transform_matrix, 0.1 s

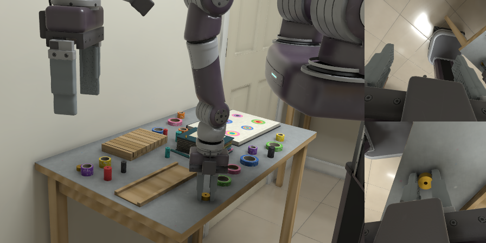R 266 -39 13, -1 0 -100, 100 7 -1, 22. L 466 340 361, 0 0 -100, 0 -100 0, 94. Base. Camera 284 873 515, 6 -95 -32, -99 -8 6
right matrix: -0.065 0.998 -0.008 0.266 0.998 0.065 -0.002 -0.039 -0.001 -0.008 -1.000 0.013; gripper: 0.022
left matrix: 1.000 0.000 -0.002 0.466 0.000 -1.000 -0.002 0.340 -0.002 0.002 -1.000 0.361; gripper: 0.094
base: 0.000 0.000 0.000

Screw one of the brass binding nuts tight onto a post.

right matrix: -0.078 0.997 -0.009 0.265 0.997 0.078 -0.003 -0.042 -0.002 -0.009 -1.000 0.023; gripper: 0.000
left matrix: 1.000 0.000 -0.001 0.466 0.000 -1.000 -0.001 0.340 -0.001 0.001 -1.000 0.361
